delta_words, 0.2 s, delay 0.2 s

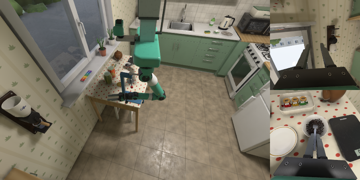R -68 1107 1497, -58 71 39, 57 2 82, 8. L -244 888 696, -99 10 -1, 2 0 -100, 38. Base. Camera 1174, 0 75 67, 100 0 0

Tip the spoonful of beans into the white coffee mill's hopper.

R right 12 down 13 near 8 tipaway 9 tipleft 10 close 8 L right 0 B500500500
